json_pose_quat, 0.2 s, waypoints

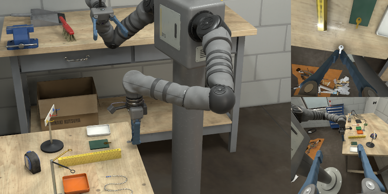R 328 -122 323, 9 90 -42, 100 -8 4, 124. L 406 279 27, -1 0 -100, -25 -97 0, 4. Camera 1079 1748 1023, -39 -80 -45, -90 45 -1
{"right": {"position": [0.328, -0.122, 0.323], "rotation": [0.353, -0.612, -0.581, -0.405], "gripper": 0.124}, "left": {"position": [0.406, 0.279, 0.027], "rotation": [0.001, -0.992, 0.128, 0.004], "gripper": 0.004}}

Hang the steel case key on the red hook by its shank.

{"left": {"position": [0.415, 0.276, 0.033], "rotation": [0.001, -0.992, 0.125, 0.002], "gripper": 0.000}}
